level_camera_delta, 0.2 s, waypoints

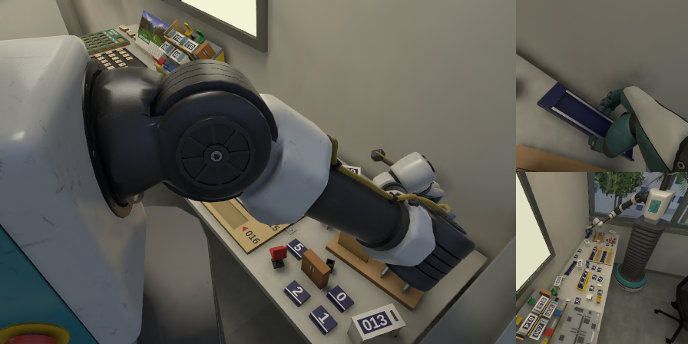R 401 691 610, 0 100 0, 79 0 61, 44, tips 16 18 124, 23 77 125, 6 77 125, -10 40 60, -21 39 55. Base. Camera 754, -1 68 74, 100 1 0

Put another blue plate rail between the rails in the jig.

R470460510501499500486t502524494i499487498m500487497r500501497l500500498 B500500500
